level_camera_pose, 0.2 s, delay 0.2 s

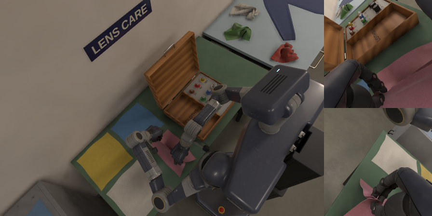R -18 1153 300, 0 100 0, -67 0 -75, 0, tips 16 40 122, 24 54 124, 6 53 123, -10 43 56, -22 42 51. L -148 1154 425, 0 100 0, -66 0 -75, 0, tips 14 -41 123, 24 -51 125, 6 -61 124, -10 -43 56, -22 -42 51. Base. Camera 1224, -9 87 48, 99 11 0
R495788325500600500433500425000t500500500i500500500m500500500r500500500l500500500 L463788356500600500434500425000t500500500i500500500m500500500r500500500l500500500 B500500500

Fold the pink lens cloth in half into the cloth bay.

R495784326t500502499i500499499m500499500 L463784357t502495498i498505498l501500500
